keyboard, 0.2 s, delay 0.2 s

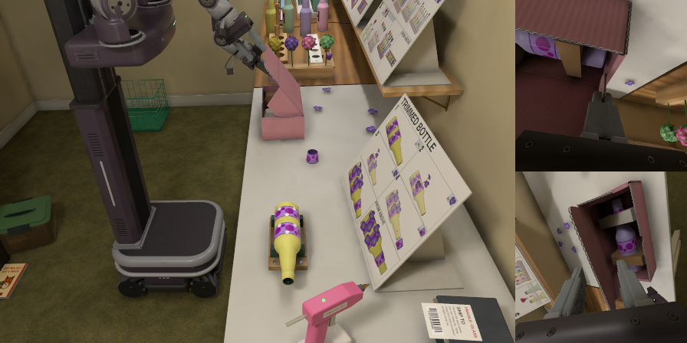R -33 506 1394, 59 81 -3, -80 58 16, 45. L 20 639 1536, 76 65 -2, 0 3 100, 2. Base. Camera 777, -3 57 82, 100 5 0

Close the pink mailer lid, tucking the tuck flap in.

R> d2 r1 w2 k1 q1 L> x2
